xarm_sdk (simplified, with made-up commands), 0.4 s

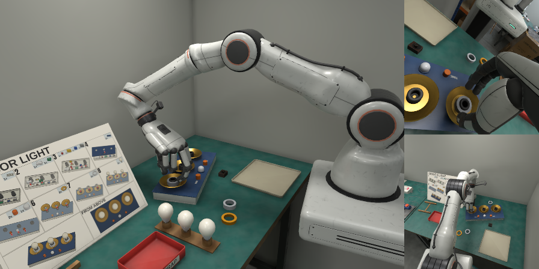R 630 -21 79, 0 0 -100, -99 14 0, 54, tips 23 27 177, 34 103 178, 9 102 178, -14 58 92, -31 56 83. Base. Camera 151 775 594, 39 -84 -37, -91 -41 -1
arm.set_servo_cartesian([630.1, -21.5, 79.5, 179.9, -0.2, -97.9])
arm.set_gripper_position(339)
arm.move_thumb(22.6, 26.9, 176.7)
arm.move_index(33.7, 102.9, 178.3)
arm.move_middle(8.9, 102.2, 178.2)
arm.move_ring(-14.1, 57.8, 92.3)
arm.move_little(-30.8, 56.4, 82.8)
base.move(0.0, 0.0, 0.0)

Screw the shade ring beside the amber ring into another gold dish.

arm.set_servo_cartesian([557.7, -17.2, 95.7, 179.8, -0.3, -79.1])
arm.set_gripper_position(314)
arm.move_thumb(21.6, 29.9, 176.7)
arm.move_index(33.6, 101.9, 178.4)
arm.move_middle(8.9, 101.8, 178.4)
arm.move_ring(-14.1, 56.8, 93.3)
arm.move_little(-29.8, 55.4, 83.8)
base.move(-0.1, 0.0, 0.0)
